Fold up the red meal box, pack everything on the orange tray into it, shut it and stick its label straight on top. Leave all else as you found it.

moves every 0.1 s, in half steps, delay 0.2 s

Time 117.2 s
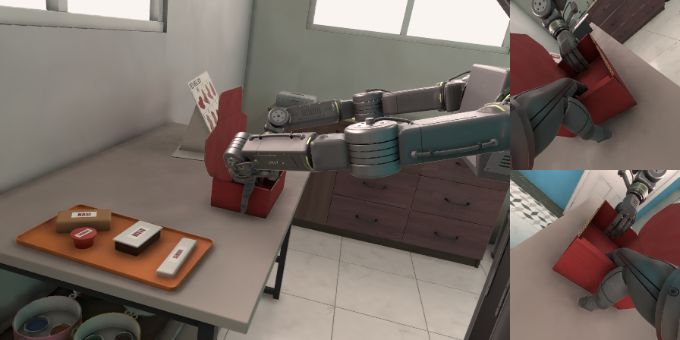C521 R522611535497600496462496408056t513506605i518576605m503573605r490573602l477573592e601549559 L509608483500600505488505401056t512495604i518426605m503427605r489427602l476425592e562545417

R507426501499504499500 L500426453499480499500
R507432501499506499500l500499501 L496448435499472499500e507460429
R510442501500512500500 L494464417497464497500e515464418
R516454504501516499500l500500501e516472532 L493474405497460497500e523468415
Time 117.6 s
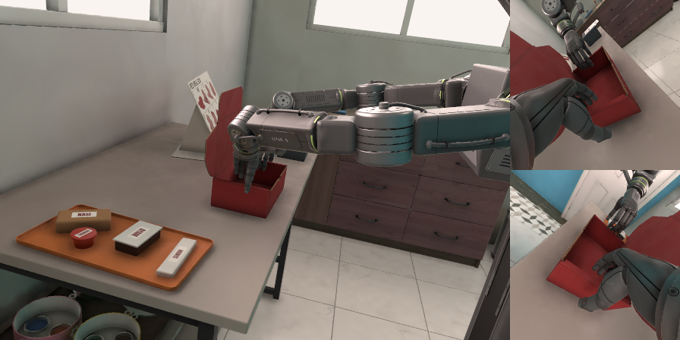C521 R523598535498600495460495408055t513506605i517573605m503573605r490573602l477575591e603542565 L509593477500600505496505400056t512495605i518426605m503427605r489427602l476425592e561537407

R520464505501522499500e522470535 L492480398497458497500e528474416
R523470505501526499500 L492482396497456500500
R523476505503530497500 L492484396497456500500
R524478506503530497500 L492482398497456500500
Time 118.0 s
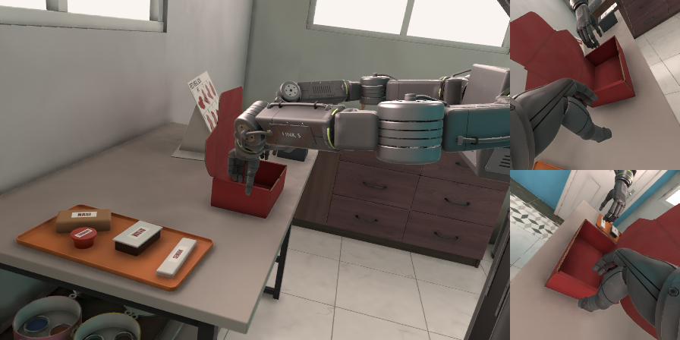C521 R525590536498600497451496413055t513506605i517573605m503573605r490573602l477573592e607537572 L507588461500600503520503402056t512495605i518426605m503427605r489427602l476425592e565531392

R524478506503530497500 L492482398497456497500
R523478508501530499500 L492482404497458497500
R520482505501526499500 L492484412496462499500e531480455
R517484505501522499500 L494488428497468500500e523484467
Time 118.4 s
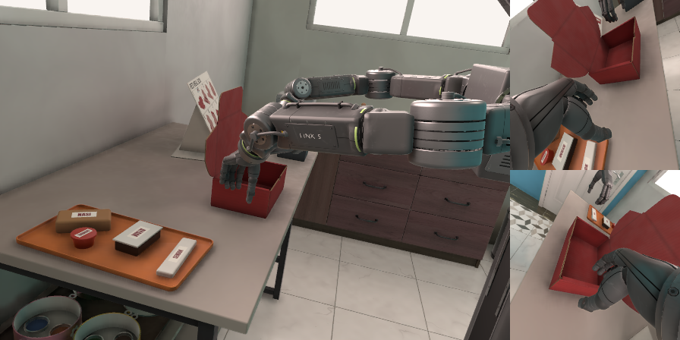C521 R529586537499600499436499423055t513506605i517573605m503573605r490573602l477573592e612532578 L505585443500600502545502411056t512495605i518426605m503427605r489427602l476425592e571527379

R511490503 L497490453497480500500e516490480
Le507498493
R504498501500502500500
L501500501500498500500
